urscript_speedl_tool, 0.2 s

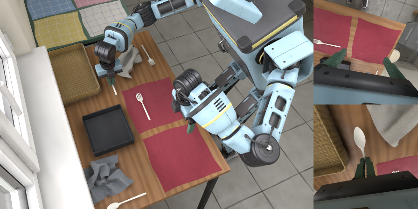R -212 1105 884, 0 100 -1, 92 0 39, 6. L 99 949 590, 0 100 0, 40 0 -92, 110. Base. Camera 1148, 0 83 56, 100 0 0

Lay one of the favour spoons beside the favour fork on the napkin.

speedl(in_tool([-0.116, 0.119, -0.020, 0.01, 0.00, 0.04]), a=5) # right
rq_move(241) # right
speedl(in_tool([0.000, 0.000, 0.000, 0.00, 0.00, 0.00]), a=5) # left
rq_move(0) # left
set_base([0.000, 0.000, 0.00])
